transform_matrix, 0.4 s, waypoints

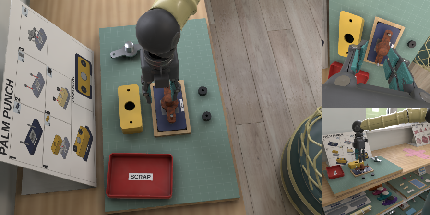R 810 41 134, 0 0 -100, -99 -11 0, 49. Camera 791 509 964, 2 -45 -89, -100 1 -3
matrix: 0.105 -0.994 0.003 0.810 -0.994 -0.105 0.002 0.041 -0.001 -0.003 -1.000 0.134; gripper: 0.049

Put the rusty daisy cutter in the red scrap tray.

matrix: 0.106 -0.994 -0.007 0.790 -0.994 -0.106 0.001 0.039 -0.002 0.007 -1.000 0.124
